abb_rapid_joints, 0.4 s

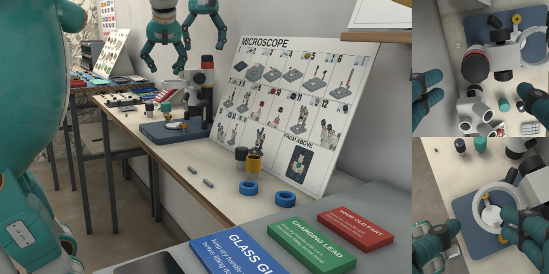R joints 84 59 -76 124 -101 53 -72, 391 -25 202, 17 48 -86, 93 -36 -1, 42, tips 0 -30 145, 12 29 146, -12 30 147. L joints 100 26 -71 63 -86 94 -135, 532 3 259, 0 -1 -100, -98 21 0, 80, tips 0 49 146, 12 -48 147, -12 -48 147. Torso joints 486. Base. Camera 34 -898 305, 46 83 -31, 87 -49 0
T_ROB_R: MoveAbsJ [84.3,58.8,-76.2,124.1,-100.7,53.1,-72.4], vmax, fine, tool0;
T_ROB_R: g_MoveTo 42.4;
T_ROB_R: Set_thumb [0.0,-29.9,145.4];
T_ROB_R: Set_index [11.5,29.0,146.3];
T_ROB_R: Set_middle [-11.5,30.3,146.5];
T_ROB_L: MoveAbsJ [99.8,26.0,-71.4,62.8,-86.4,93.8,-135.0], vmax, fine, tool0;
T_ROB_L: g_MoveTo 80.5;
T_ROB_L: Set_thumb [0.0,49.2,146.0];
T_ROB_L: Set_index [11.5,-48.4,146.9];
T_ROB_L: Set_middle [-11.5,-48.3,147.1];
Set_torso [486.4];
Set_base [0.0,0.0,0.0];

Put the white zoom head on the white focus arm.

T_ROB_R: MoveAbsJ [80.6,59.0,-74.4,129.7,-116.6,73.0,-22.5], vmax, fine, tool0;
T_ROB_R: g_MoveTo 44.1;
T_ROB_R: Set_thumb [0.0,-30.8,145.4];
T_ROB_R: Set_index [11.5,30.4,146.2];
T_ROB_R: Set_middle [-11.5,29.9,146.5];
T_ROB_L: MoveAbsJ [97.9,32.1,-70.4,71.0,-86.4,94.7,-87.8], vmax, fine, tool0;
T_ROB_L: g_MoveTo 114.2;
T_ROB_L: Set_thumb [0.0,65.8,145.4];
T_ROB_L: Set_index [11.5,-64.5,146.7];
T_ROB_L: Set_middle [-11.5,-64.4,146.9];
